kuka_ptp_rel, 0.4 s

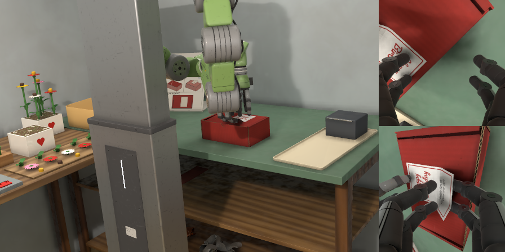R joints -44 -34 41 97 129 98 13, 402 -12 102, 51 0 -86, -86 0 -51, 16, tips 19 -14 146, 18 17 147, -18 15 146, -18 -15 146. L joints -18 16 24 61 139 131 11, 523 26 87, -9 -8 -99, 76 63 -12, 92, tips 18 53 147, 18 -54 146, -18 -56 146, -18 53 147. Torso joints 769. Base. Camera -1084 -1077 629, 72 63 -29, 63 -77 -9

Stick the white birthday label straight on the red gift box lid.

R: PTP_REL {A1 -3.82, A2 -3.29, A3 1.65, A4 3.17, A5 -3.21, A6 4.34, A7 1.42}
R: GRIP(14.5)
R: SET_index({index_x 0.0, index_y -2.7, index_z 0.6})
R: SET_ring({ring_x 0.0, ring_y 0.4, ring_z 0.9})
L: PTP_REL {A1 0.75, A2 -1.35, A3 2.93, A4 0.81, A5 -2.67, A6 4.02, A7 -3.38}
L: GRIP(87.0)
L: SET_index({index_x 0.0, index_y 1.3, index_z 0.5})
L: SET_middle({middle_x 0.0, middle_y 2.0, middle_z -0.3})
